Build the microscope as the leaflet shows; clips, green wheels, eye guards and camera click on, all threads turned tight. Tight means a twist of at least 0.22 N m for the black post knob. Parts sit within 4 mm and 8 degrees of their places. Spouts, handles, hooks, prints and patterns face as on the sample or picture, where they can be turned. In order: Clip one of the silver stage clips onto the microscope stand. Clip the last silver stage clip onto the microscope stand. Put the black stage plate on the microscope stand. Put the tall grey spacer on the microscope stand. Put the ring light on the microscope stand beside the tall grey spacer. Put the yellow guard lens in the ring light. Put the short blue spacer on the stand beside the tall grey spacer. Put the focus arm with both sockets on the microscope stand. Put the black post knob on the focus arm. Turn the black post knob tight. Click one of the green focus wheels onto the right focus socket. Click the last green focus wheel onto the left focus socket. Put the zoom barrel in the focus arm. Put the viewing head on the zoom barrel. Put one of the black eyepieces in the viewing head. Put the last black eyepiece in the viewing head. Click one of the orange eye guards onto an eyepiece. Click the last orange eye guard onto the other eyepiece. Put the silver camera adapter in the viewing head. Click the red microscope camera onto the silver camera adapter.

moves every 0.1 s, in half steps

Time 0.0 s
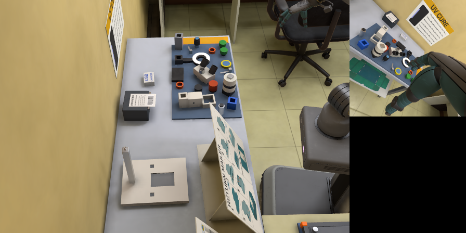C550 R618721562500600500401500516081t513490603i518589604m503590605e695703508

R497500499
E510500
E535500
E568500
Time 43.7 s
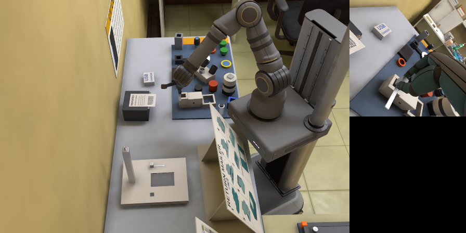C550 R498772518500600501493499600002t513530604i513551605m506538552e558676517

R443510402499456502500e455520490
R446510401498456501500e454522486
R450510398500456500500e455524482
R454508397500454500500e457524479
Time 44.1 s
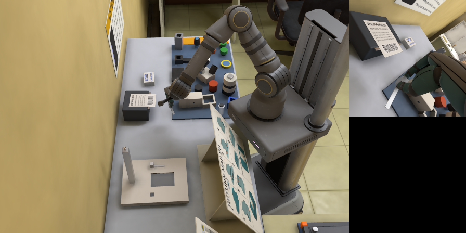C550 R488774500500600500466500594002t513530604i513551605m506538552e549681515

R455508394501454502500e456524477
R459510393499454502500
R460510391498454501500
R464510390498456501500
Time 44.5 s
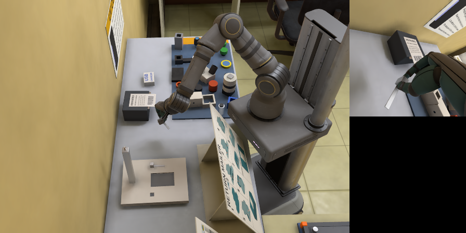C550 R481776483499600500443499582002t513530604i513551605m506538552e541685510

R468510389500456500500
R472510389500456500500
R476510388498454501500
R478510388498454501500e469532463
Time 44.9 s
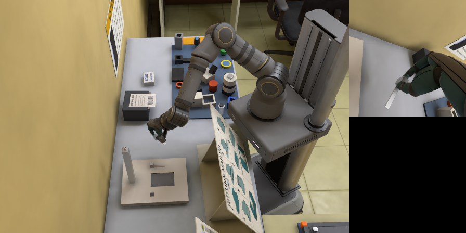C550 R475778460500600500421500561002t513530604i513551605m506538552e535690502

R482512387498454501500e470534461
R486514385499454502500e471536456
R488514385499454502500e474534453
R492518386498454501500e475536451
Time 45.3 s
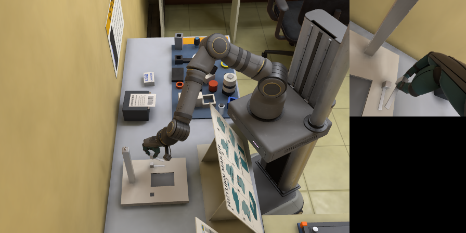C550 R472780440499600500407499536002t513530604i513551605m506538552e529696495

R494522385500456500500e479540448
R499524390500456500500
R502524398498460501500
R504524413498464501500
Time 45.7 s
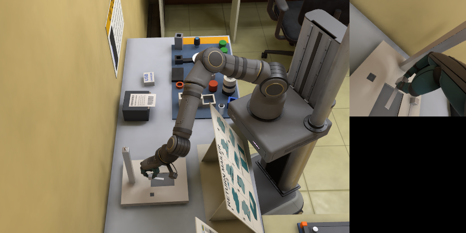C550 R472784419500600500400500509002t513530604i513551605m506538552e526704485

R505522430498472501500
R504524455498482501500
R502524479
R501518496
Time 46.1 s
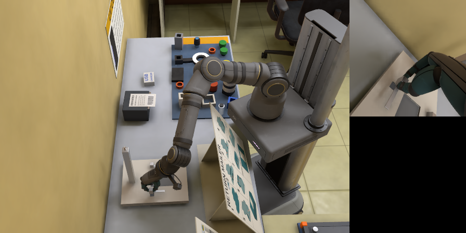C550 R472788410500600499400500496002t513530604i513551605m506538552e525708480

hold
hold
hold
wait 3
R501498504
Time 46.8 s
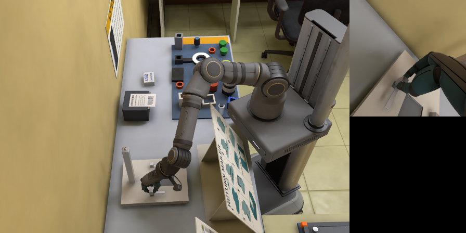C550 R472790410500600499400500496002t513530604i513551605m506538552e525709480

hold
hold
R500500500
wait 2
R499504502496498495500
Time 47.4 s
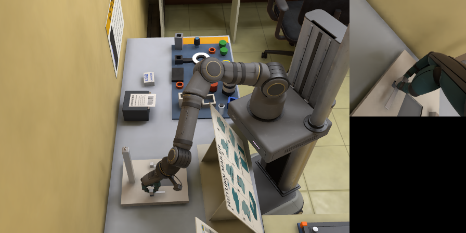C550 R473790410500600499400500496002t513530604i513551605m506538552e525708480

R499508502493498490500
R497510503489500484500
R497510503489500484500
R499510502493500490500
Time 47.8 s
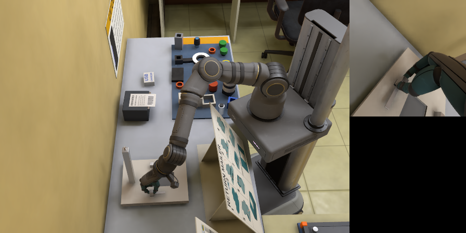C550 R473792410509599493400508495002t513530604i513551605m506538552e524710482

R499510502
R497506503
R493504506
R495502506504500505500
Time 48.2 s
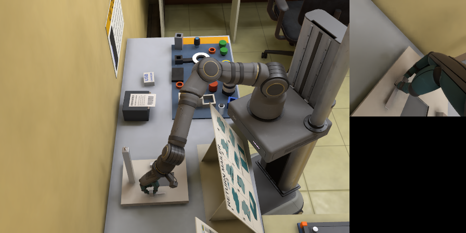C550 R472793410509599492401509495002t513530604i513551605m506538552e523711483

R501502502509500510500
R503500497515500515500
R503502497515500516500
R501500498
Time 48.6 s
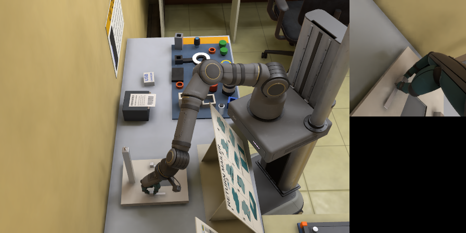C550 R472794410501600500400501495002t514530604i513551605m506538552e524710479

hold
hold
R500504500t501517494i503484494
R500508500t501522491i504479491
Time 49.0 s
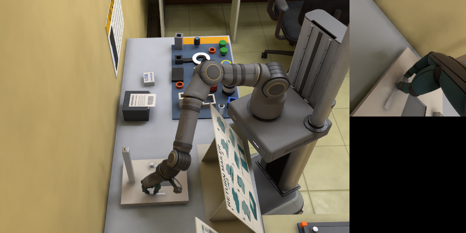C550 R472794410500600501400500495002t514530604i513551605m506538552e524710478

R500510500t501523490i504478490
R499514502
R499516502t502523490e496512501
R499520502e496514499
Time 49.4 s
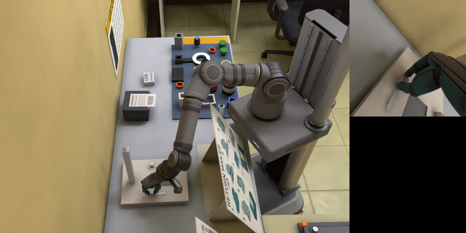C550 R472794410499600501400499495002t513530604i514550605m506538552e524711478

Re496514499
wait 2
R498512501
R498508501
R498504501
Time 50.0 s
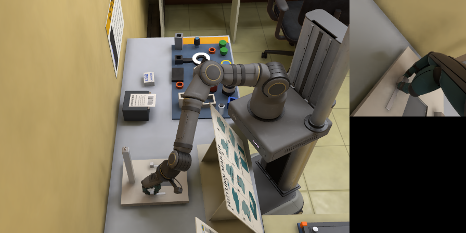C550 R473794410499600501400499495002t513530604i514550605m506538552e524711478

R498500501t502518493i502483493
Rt501506498i501494498
Rt500499500i500501500
Rt500499500
Rt500499500i500502500
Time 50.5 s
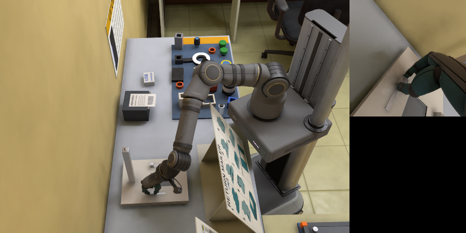C550 R472794410500600501400500495005t513527605i514551605m506538552e524711478

Rt500499500i500502500
R500500500t500494499i500506500m500500502
Rt500493499m500499505
Rt500494500m500498506
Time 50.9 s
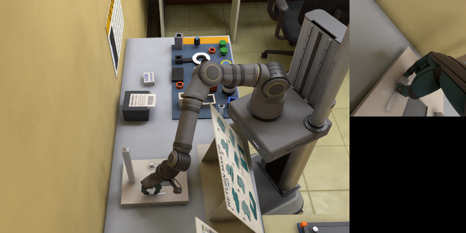C550 R472794410500600501400500495011t513523604i514556605m506537554e524711478

Rt500498500i499501500m500499506
Rm500500505
hold
hold
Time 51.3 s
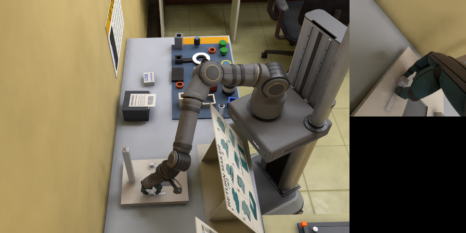C550 R472794410500600501400500495014t513521604i513557605m506536561e524711478

R500486500m500500501
R500472500
R500460500
R501458502
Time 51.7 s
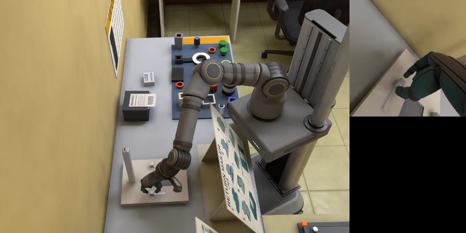C550 R472792410500600501400500495014t513521604i513557605m506536562e525709479

R501466502
R499474502
R500486500
hold
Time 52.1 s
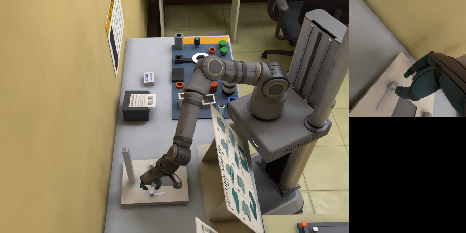C550 R473786410500600501400500495013t513521604i513557605m506536562e525706480

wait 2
Ri500501501
Rt500497501i500505501m499500504
Rt500487502i500515502m499504520
Rt500477501i501522500m497524537
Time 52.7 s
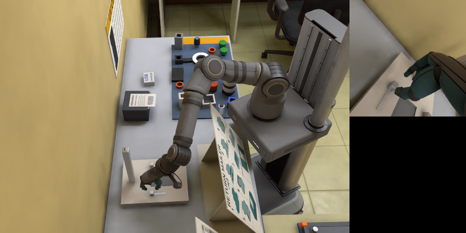C550 R473785410500600501400500495019t513518605i513563606m505536567e525706480

Rt500473499i504525498m496544538
Rt500479497i505518497m498545524
Rm501533508
Ri502504499m502518501
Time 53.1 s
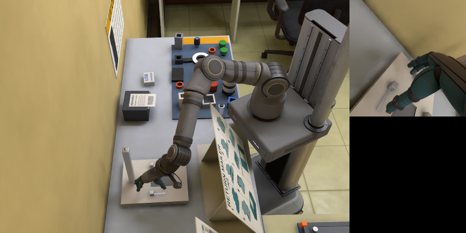C550 R473785410500600501400500495081t513491604i517588604m502581605e525706480

hold
hold
R498478501501500502500t500507501i500493501m500497499
R496454501m500495499
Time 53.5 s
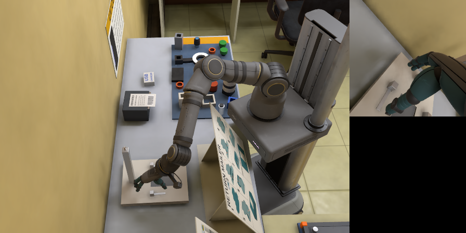C550 R473785410500600501400500495081t512490603i518589604m503589606e526706480

R492420502501502502500m500496500e512468513
R492398502501502502500t500503501m500499501e515462515
R490380501499502504500t500500501m500497500e518458513
R489374499499502504500m500497500
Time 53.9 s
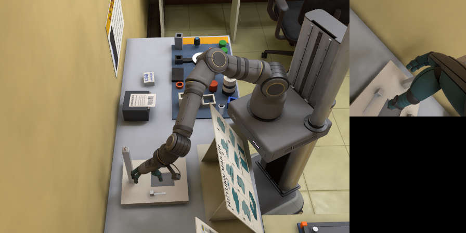C550 R471768410498600501400498496075t513497605i518582605m503585606e528699482

R486372502500502506500
R481372506500502508500
R472376518500504515500
R462386536497506520500
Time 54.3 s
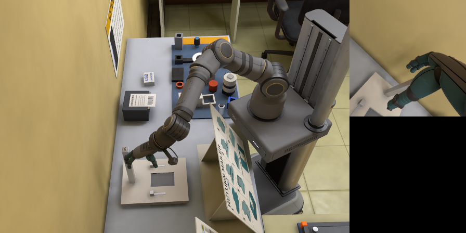C550 R468748410494600501400494497074t513496605i518582605m503582605e533692483

R451406560498508528500t500500499
R444428581497508534500e528464552
R443452600497506540500
R451470612498504542500
